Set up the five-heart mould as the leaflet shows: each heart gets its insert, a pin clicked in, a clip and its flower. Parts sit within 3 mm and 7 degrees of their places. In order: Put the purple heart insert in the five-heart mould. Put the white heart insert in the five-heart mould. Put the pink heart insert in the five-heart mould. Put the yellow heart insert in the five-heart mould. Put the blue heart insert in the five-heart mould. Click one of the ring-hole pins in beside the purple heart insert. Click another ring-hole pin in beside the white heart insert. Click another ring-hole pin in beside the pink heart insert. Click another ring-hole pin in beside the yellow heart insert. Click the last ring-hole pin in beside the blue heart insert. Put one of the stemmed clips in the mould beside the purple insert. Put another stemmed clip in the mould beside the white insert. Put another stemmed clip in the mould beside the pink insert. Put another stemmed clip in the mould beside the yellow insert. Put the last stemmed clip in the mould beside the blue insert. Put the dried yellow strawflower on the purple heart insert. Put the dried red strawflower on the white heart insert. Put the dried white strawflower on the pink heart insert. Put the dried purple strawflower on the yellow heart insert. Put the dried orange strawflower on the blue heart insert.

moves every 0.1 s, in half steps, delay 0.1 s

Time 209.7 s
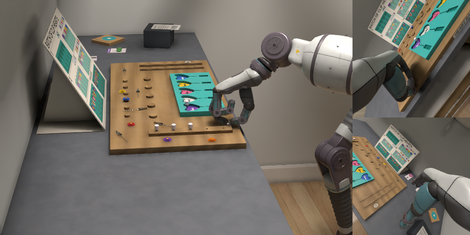C524 R501609789499600499412499453119t521486652i530630654m506630655e599478835 L540673622488595472597505475000t525456633i527431636m509445581e672623574

L497474506506552497500m500499498
L497472506506562497500
L494474505506566497500
L494484505507566496500
L494494505507564496500
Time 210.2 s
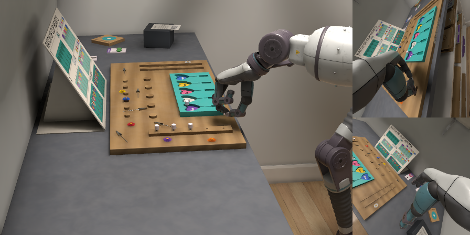C524 R501609789499600499412499453119t521486652i530630654m506630655e599478835 L539667624478596483573504432000t525456633i527431636m509444579e672613569

L493500507506566495500
L491498505504570493500
L491498508504572493500e427502522
L490500510503572492500
L490498510502570493500
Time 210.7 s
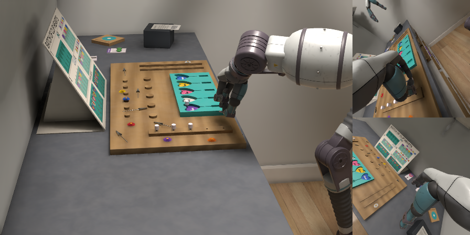C524 R501609789499600500412499453119t521486652i530630654m506630655e599478835 L538667626477597501518505402000t525456633i527431636m509444579e660611571

L490498510500570492500
L490498510497572491500e400486542
L488500511497570491500e400480545
L491504511496562493500e414482546
L493506510495552494500e427486542
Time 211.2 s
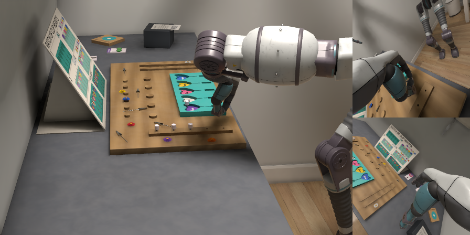C524 R501609789500600500412499453119t521486652i530630654m506630655e599478835 L536667629488598513450506414000t525456633i527431636m509444579e633609583

L494510505496538496500
L498516504496524496500
L499512501497512497500
L500510500
L501510501
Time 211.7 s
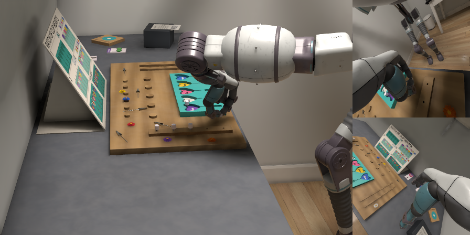C524 R501609789499600499412499453119t521486652i530630654m506630655e599478835 L535670630493599513434505425000t525456633i527431636m509444579e625609588

L500512503
L499514501
L500516500
L501514499
L501510499
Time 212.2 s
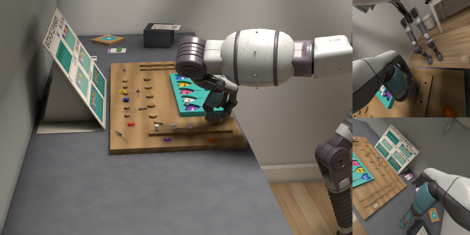C524 R501609789499600499412499453119t521486652i530630654m506630655e599478835 L535674630493599513434505426000t525456633i527431636m509444579e625611589

L500504500
hold
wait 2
Lt499498499i500503498
Lt500499500i500501500
Lt500501500i500499500
